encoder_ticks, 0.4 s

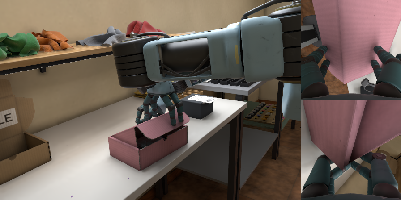R joints 69 27 -93 57 137 -38 -97, 622 -42 48, 25 77 -59, -15 64 76, 0, tips 19 -6 127, 19 5 126, -19 5 125, -19 -5 126. L joints 82 12 -88 77 86 -91 -121, 484 5 119, -7 1 -100, 99 -11 -7, 98, tips 19 56 131, 19 -58 131, -19 -58 131, -19 56 131. Torso joints 697. Base. Camera 7 653 428, 60 -74 -30, -79 -62 -5
2830,2356,994,2692,3612,1613,948,0,19,-6,127,19,5,126,-19,5,125,-19,-5,126,2985,2190,1048,2930,3025,1016,666,98,19,56,131,19,-58,131,-19,-58,131,-19,56,131,697,0,0,2048

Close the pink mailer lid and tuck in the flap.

2830,2355,994,2689,3612,1613,946,0,19,-3,125,19,0,122,-19,0,123,-19,0,123,2980,2144,1049,2819,3028,1016,601,86,19,57,131,19,-56,131,-19,-55,131,-19,57,131,697,0,0,2048
